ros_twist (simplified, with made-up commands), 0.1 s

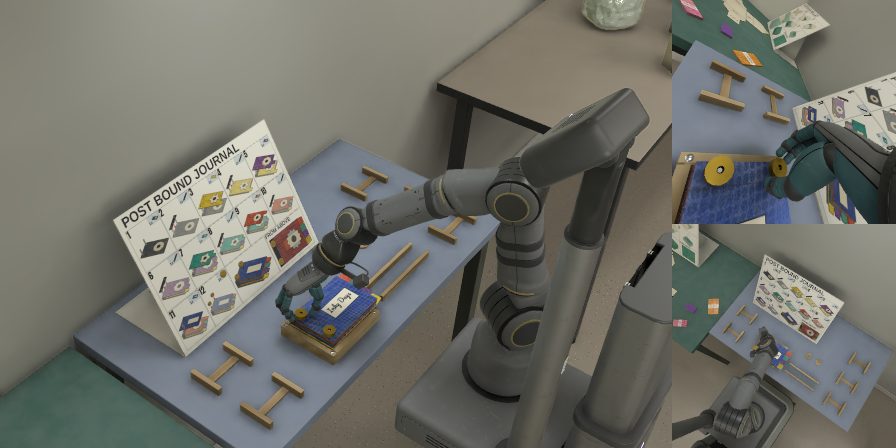R 410 165 62, -1 -1 -100, 65 76 -2, 28, tips 12 19 104, 18 60 105, 3 60 106. Base. Camera -306 1083 1264, 44 -63 -64, -80 -60 4

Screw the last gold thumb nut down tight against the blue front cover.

twist: {linear: {x: 0.005, y: -0.005, z: -0.001}, angular: {x: 0.02, y: -0.01, z: 1.95}}
gripper: {position: 0.028}
thumb: {thumb_x: 0.000, thumb_y: 0.000, thumb_z: 0.000}
index: {index_x: 0.000, index_y: 0.000, index_z: 0.000}
middle: {middle_x: 0.000, middle_y: 0.000, middle_z: 0.000}
cmd_vel: {linear: {x: 0.000, y: 0.000}, angular: {z: 0.00}}
